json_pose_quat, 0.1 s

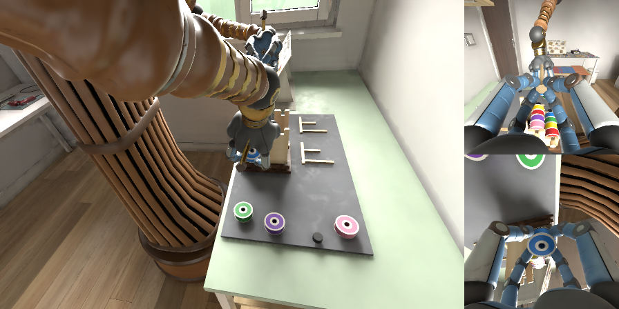R 416 -193 163, -11 39 -91, -52 76 39, 52, tips 0 -33 179, 34 0 179, 0 38 179, -37 0 178. L 440 33 338, -4 -100 -2, -71 2 71, 16, tips 0 17 178, 18 0 179, 0 -18 178, -18 0 179. Base. Camera 470 -690 602, -17 73 -66, 99 13 -11
{"right": {"position": [0.416, -0.193, 0.163], "rotation": [0.004, -0.278, 0.938, 0.209], "gripper": 0.052, "thumb": [0.000, -0.033, 0.179], "index": [0.034, 0.000, 0.179], "middle": [0.000, 0.038, 0.179], "ring": [-0.037, 0.000, 0.178]}, "left": {"position": [0.440, 0.033, 0.338], "rotation": [0.652, 0.654, -0.288, 0.254], "gripper": 0.016, "thumb": [0.000, 0.017, 0.178], "index": [0.018, 0.000, 0.179], "middle": [0.000, -0.018, 0.178], "ring": [-0.018, 0.000, 0.179]}, "base": [0.000, 0.000, 0.000]}

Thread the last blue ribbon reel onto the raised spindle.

{"right": {"position": [0.419, -0.191, 0.189], "rotation": [0.005, -0.232, 0.923, 0.307], "gripper": 0.038, "thumb": [0.000, -0.021, 0.174], "index": [0.017, 0.000, 0.171], "middle": [0.000, 0.019, 0.171], "ring": [-0.021, 0.000, 0.171]}, "left": {"position": [0.440, 0.034, 0.338], "rotation": [0.653, 0.653, -0.287, 0.254], "gripper": 0.001, "thumb": [0.000, 0.002, 0.169], "index": [-0.006, 0.001, 0.165], "middle": [0.000, 0.005, 0.164], "ring": [0.005, 0.001, 0.165]}}
